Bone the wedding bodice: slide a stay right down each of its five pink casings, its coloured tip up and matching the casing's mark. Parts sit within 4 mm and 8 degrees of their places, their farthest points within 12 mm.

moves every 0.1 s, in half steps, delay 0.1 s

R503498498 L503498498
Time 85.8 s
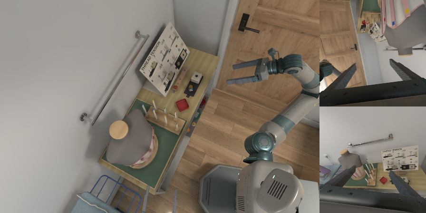C567 R561736389415550517538538584128e673766371 L469775255513507599401496513128e499835150

B498497499
B494489495
B488478491
R509500505 B481468486
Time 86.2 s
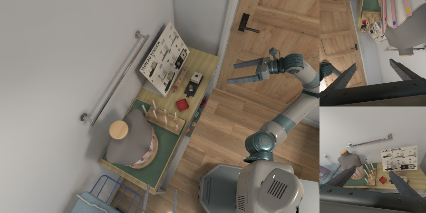C567 R563735390415550518539537584128e675766372 L470775257514507599401496514128e500835152

B475458482
B471451479
B468446477
B466444475
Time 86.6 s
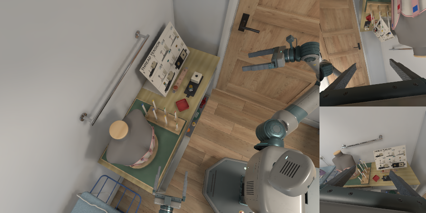C567 R586735409416550522544538582128e694766382 L486775281519507598402496519128e508835171

B466443475
B467444476
B469448477
B472454479
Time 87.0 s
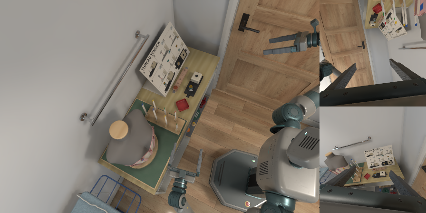C567 R616736431418550528549538578128e722766396 L507775309526507596404496526128e521835198

B477461483
B483470488
B489481492
hold
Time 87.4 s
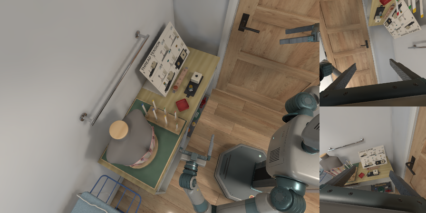C567 R637736443419550531553538576128e742766405 L522775327530507595405496531128e532835217

hold
hold
hold
hold
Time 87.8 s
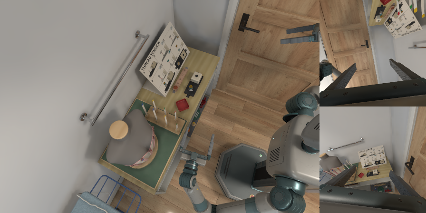C567 R636735442419550532553537576128e744766405 L521775326531507595405496531128e533835218

hold
hold
hold
hold
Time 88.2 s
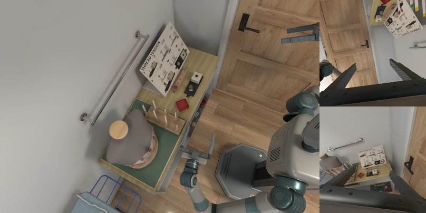C567 R638736443419550532553538576128e745766405 L523775328531507595405496531128e533835219

hold
hold
hold
hold
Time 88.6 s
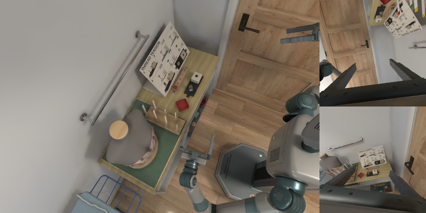C567 R637736443419550532553538576128e744766405 L522775327531507595405496531128e533835219

E508498
E532492
E565484
E596476
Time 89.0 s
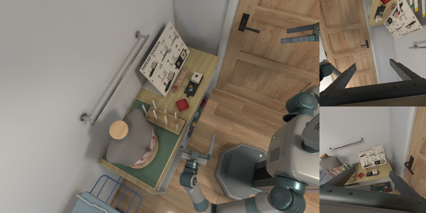C567 R637736443419550532553538576128e744766405 L522775327531507595405496531128e533835219

E615471
E616471
E598476
E564484
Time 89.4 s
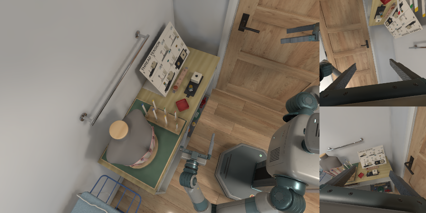C567 R637736443419550532553538576128e744766405 L522775327531507595405496531128e533835219

hold
hold
hold
hold
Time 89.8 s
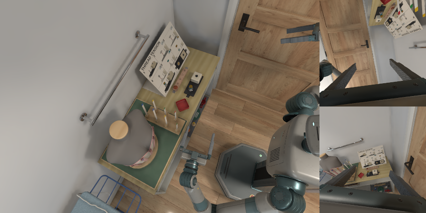C567 R637736443419550532553538576128e744766405 L522775327531507595405496531128e533835219

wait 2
L502492500503502495460
L504482501508502489460
L505464505517506477460
L506450509523508468460
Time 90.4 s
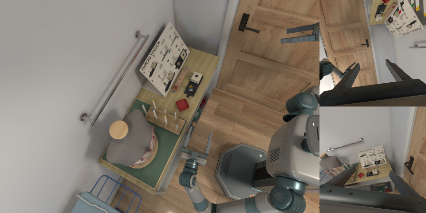C567 R637736443419550532553538576128e744766405 L522774328532505595405498532088e533835220

L504436512527512455460
L502426512530514447480
L497422509531516438500
L491422506530518436500
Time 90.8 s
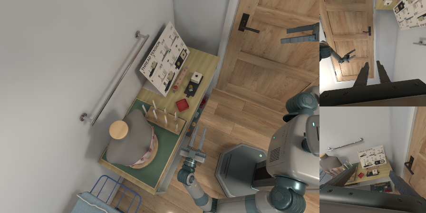C567 R637736443419550532553538576128e744766405 L523764330536483592409515538030e536840228

L484428502528520435500
L478432501526520435500
L472438502522520434500
L468442503520520434500
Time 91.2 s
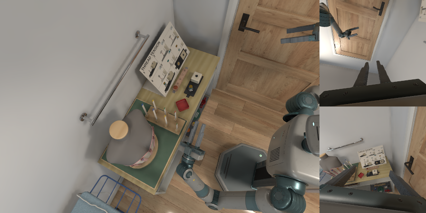C567 R637736443419550532553538576128e744766405 L520752331534455583425541553030e541845240

L462448504518520432500e526518551
L456454505516520433500
L453460507513520431500
L451466510511520431500
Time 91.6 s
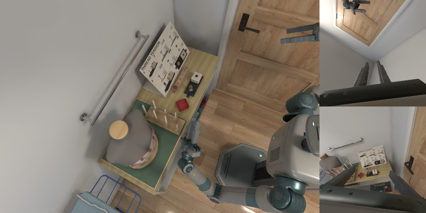C567 R637736443419550532553538576128e744766405 L514742333521435573453559566030e545848248

L447474512509520430500
L446480517507518430500
L442488519505518430500
L443492521503518431500
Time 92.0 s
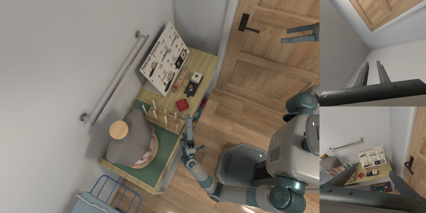C567 R637736443419550532553538576128e744766405 L506738335503427568484567573030e545848248

L441500525501516431500
L439506526501514429500
L440516528499512429500
L440524530497510428500
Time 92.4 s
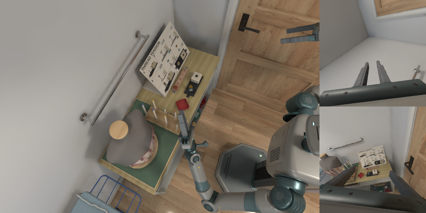C567 R637736443419550532553538576128e744766405 L494737341477430568525563573030e533838234

L441534534493508428500
L445538535490508427500
L449544534488504427500
L453550534487502427500
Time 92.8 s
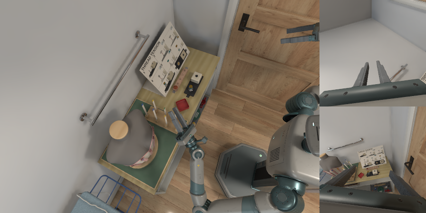C567 R637736443419550532553538576128e744766405 L484742347454447571554547570030e520820226

L458556531485498429500e457426521
L462560528485496429500e462430528
L468564525483492430500e465434536
L473568520481490430500
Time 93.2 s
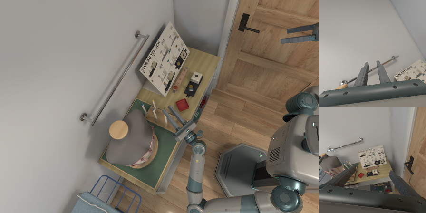C567 R637736443419550532553538576128e744766405 L476751353437476574569526567030e513808228

L478572516477486431500
L483572509473482433500
L488570500472478436500
L493568493468476438500e481440572
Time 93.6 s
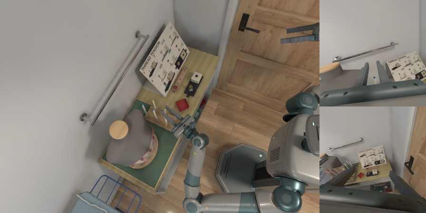C567 R637736443419550532553538576128e745766405 L471764357429513570570505571030e508798237

L498566484467472442500e483436572
L501560478465468447500
L504550475467470457500
L504538475472474466500
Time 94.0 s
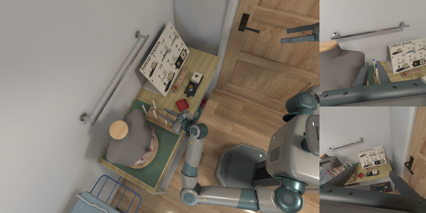C567 R637736443419550532553538576128e745766405 L470776355430549552558496581030e505788249

L505524479478480477500
L503512483486486486500
hold
L503500493
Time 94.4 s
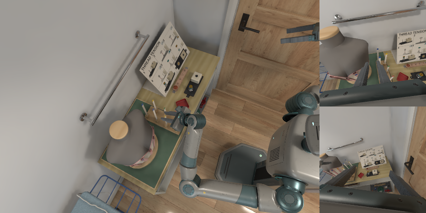C567 R637736443419550532553538576128e745766405 L470781352434566536547499588030e505782258

hold
hold
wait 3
L501496494
hold
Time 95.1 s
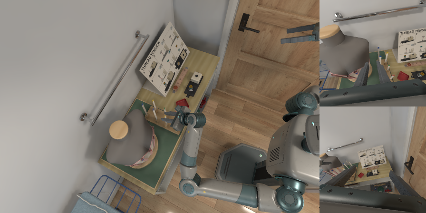C567 R637736443419550532553538576128e745766405 L470781352435568533546500589030e505782258

hold
hold
hold
L495512509
L487530520500500498500
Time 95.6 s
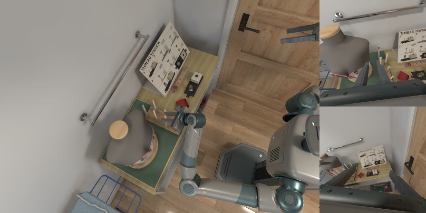C567 R637736443419550532553538576128e745766405 L470781351435568533546500589030e505781258

L476558540
L466576554
L461590563500500498500
L460594567499500496500
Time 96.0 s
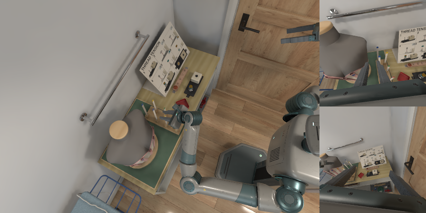C567 R637736443419550532553538576128e745766405 L467789357435569533546500589030e506785262

L460594565499500496500
L461590563e519526546
L467574550
L473554535500500500500
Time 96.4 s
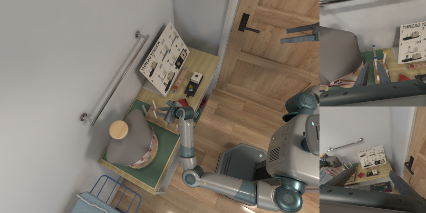C567 R637736443419550532553538576128e745766405 L459806370437571532546500589030e510791270

L485528519
hold
hold
hold
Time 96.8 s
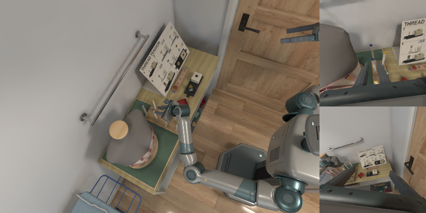C567 R637736443419550532553538576128e745766405 L456813375437571532545500589030e511793273

L494506501
L485516504
L475528510
L472532513502500502500
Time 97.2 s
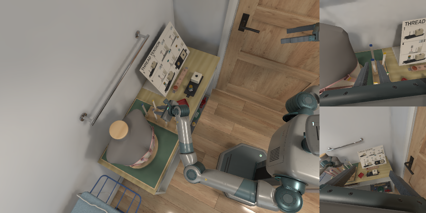C567 R637736443419550532553538576128e745766405 L454815375437571532546500589030e512793274

L473528510
L481520507
L490510502
hold
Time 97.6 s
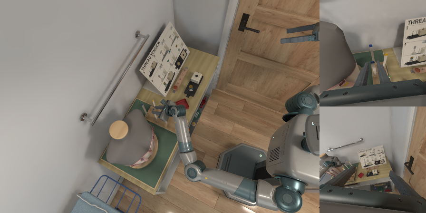C567 R637736443419550532553538576128e745766405 L449820378437570533545500589030e513795276

hold
hold
L502496498500500500471
hold
hold
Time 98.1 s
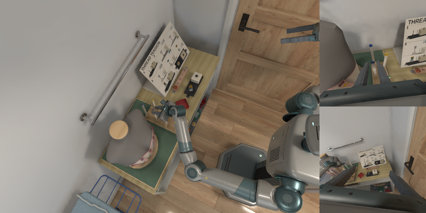C567 R637736443419550532553538576128e745766405 L449821378437570533545500589016e513795276

hold
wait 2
L502478498
L501456496
L503428495
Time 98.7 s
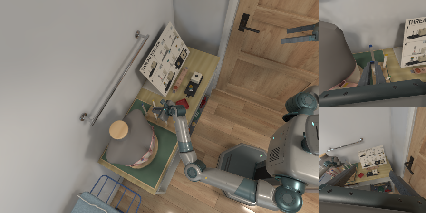C567 R637736443419550532553538576128e745766405 L449820378437570532545500589014e513795276

L507416491
L508410476e484452490
L511414456
L515414429500502500500
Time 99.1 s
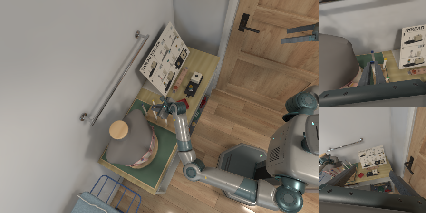C567 R637736443419550532553538576128e745766405 L450805376437570533546500589014e511788276

L520414410500504500500
L522410397502506500500
L526412393502508500500
L525416391502512502500
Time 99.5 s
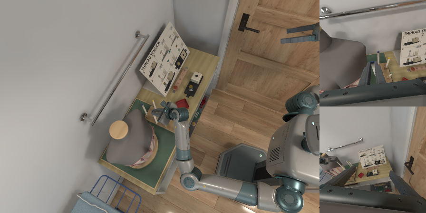C567 R637736443419550532553538576128e745766405 L453790361437570535548499588014e506783265

L525420391502514502500e482474400
L523424387502514502500
L520426385502514502500
L518428384502516502500
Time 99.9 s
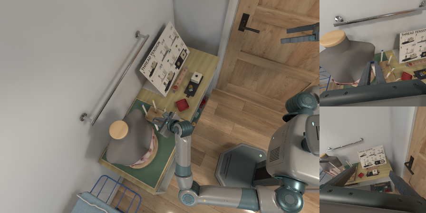C567 R637736443419550532553538576128e745766405 L457777343439568541555499584014e503780248

L514428384502516502500
L506428384502516502500
L494426384502516502500
L482428385504516501500
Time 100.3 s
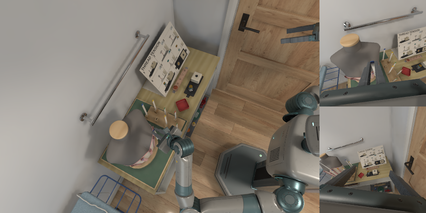C567 R637736443419550532553538576128e745766405 L459764323443567547562498578014e503776230

L472428387504514501500
L462432389505512503500
L450438390503512504500
L435454397503510504500
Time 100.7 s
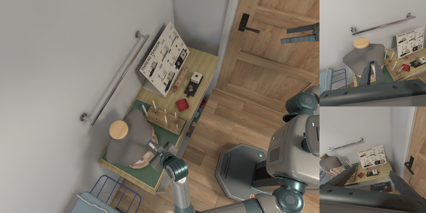C567 R637735443419550532553538576128e744766405 L454752304446565554569497572014e506771214

L425470407502508502500
L428490430
L440502453500502502500
L464506477
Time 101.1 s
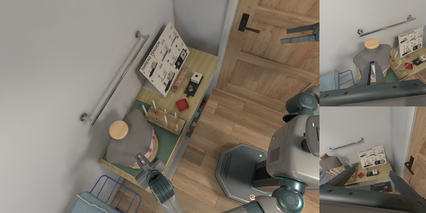C567 R637735443419550532553538576128e744766405 L442748289449564557573496569014e508769206

hold
hold
hold
hold
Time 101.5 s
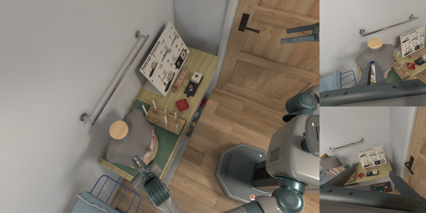C567 R637736443419550532553538576128e744766405 L438749287448564557573497569014e508769205

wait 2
L502502500
L502504500
L502508502502500500500
L500512500
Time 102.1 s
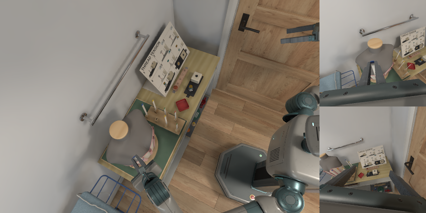C567 R637735443419550532553538576128e744766405 L438749287448564557573497569014e508769205

L500516500
L500520500
L500526500
L500534502
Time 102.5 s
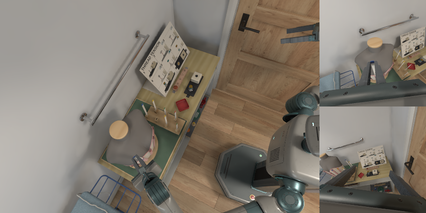C567 R637735443419550532553538576128e744766405 L438752288448563558573497569014e509772204

L499554504
L497572507
L495592509
L495602509e519560481
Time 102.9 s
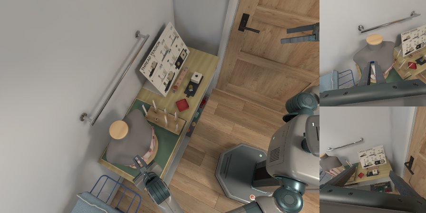C567 R637735443419550532553538576128e744766405 L437761289448564557573497569014e510777203

L496610511e522562482
L495612509e524560482
L496612511
L496612511
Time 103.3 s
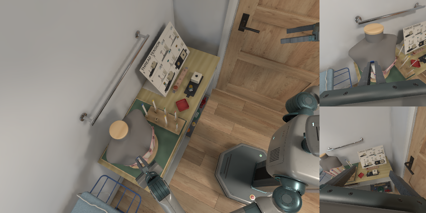C567 R637735443419550532553538576128e745766405 L436779291448563558573497569014e513788200

L496612511
L496610511
L495602509
L497590509
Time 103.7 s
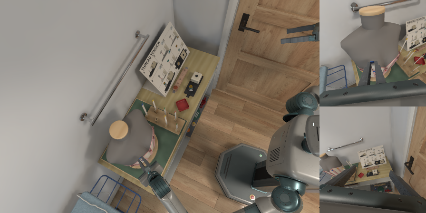C567 R637735443419550532553538576128e745766405 L435799293449564558573497569014e518798198

L499568504
L498548502
L500524500
hold
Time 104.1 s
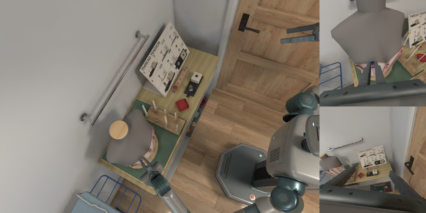C567 R637735443419550532553538576128e745766405 L434813294448563558573497569014e521805198

hold
hold
hold
L502500500500500500516
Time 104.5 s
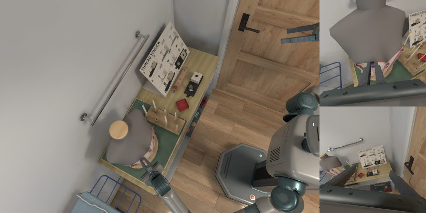C567 R637735443419550532553538576128e745766405 L434814295448563558573497569014e521806198

hold
hold
L502498498
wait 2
L512486488
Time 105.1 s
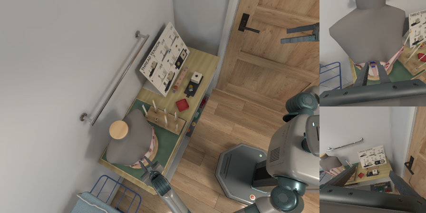C567 R637735443419550532553538576128e745766405 L434814295448563558573497569030e521806198

L527474482
L557460489500498500500
L583458511500496500500
L598470543498492498500
